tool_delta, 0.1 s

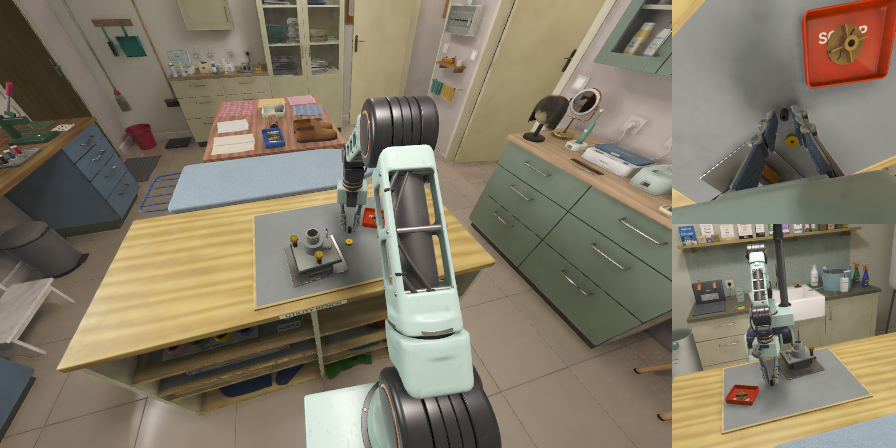R 51 605 621, -1 100 0, 100 1 -8, 26. Base. Camera 649, 0 69 72, 100 0 0

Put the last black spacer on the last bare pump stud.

R500500503
